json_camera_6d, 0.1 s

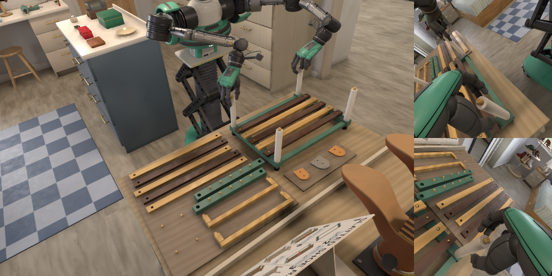R 108 -160 1176, 15 78 61, -64 55 -54, 42, tips 15 18 124, 24 75 125, 7 75 125, -10 40 66, -21 40 59. L 445 -326 1314, 9 70 71, 93 -32 20, 41, tips 15 -19 124, 24 -75 125, 6 -75 125, -10 -40 66, -22 -40 59. Base. Camera 839, -11 -76 -65
{"right": {"position": [0.108, -0.160, 1.176], "rotation": [0.750, 0.310, -0.584, -0.643, 0.548, -0.535], "gripper": 0.042, "thumb": [0.015, 0.018, 0.124], "index": [0.024, 0.075, 0.125], "middle": [0.007, 0.075, 0.125], "ring": [-0.010, 0.040, 0.066], "little": [-0.021, 0.040, 0.059]}, "left": {"position": [0.445, -0.326, 1.314], "rotation": [-0.369, -0.642, 0.672, 0.925, -0.320, 0.202], "gripper": 0.041, "thumb": [0.015, -0.019, 0.124], "index": [0.024, -0.075, 0.125], "middle": [0.006, -0.075, 0.125], "ring": [-0.010, -0.040, 0.066], "little": [-0.022, -0.040, 0.059]}, "base": [0.000, 0.000, 0.000]}

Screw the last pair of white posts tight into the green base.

{"right": {"position": [0.107, -0.159, 1.176], "rotation": [0.870, 0.127, -0.477, -0.444, 0.624, -0.643], "gripper": 0.042, "thumb": [0.015, 0.018, 0.124], "index": [0.024, 0.075, 0.125], "middle": [0.006, 0.075, 0.126], "ring": [-0.010, 0.040, 0.066], "little": [-0.021, 0.039, 0.059]}, "left": {"position": [0.445, -0.324, 1.315], "rotation": [-0.698, -0.562, 0.445, 0.715, -0.512, 0.475], "gripper": 0.041, "thumb": [0.015, -0.019, 0.124], "index": [0.024, -0.075, 0.126], "middle": [0.006, -0.075, 0.125], "ring": [-0.010, -0.040, 0.066], "little": [-0.021, -0.039, 0.060]}, "base": [0.000, 0.000, 0.000]}
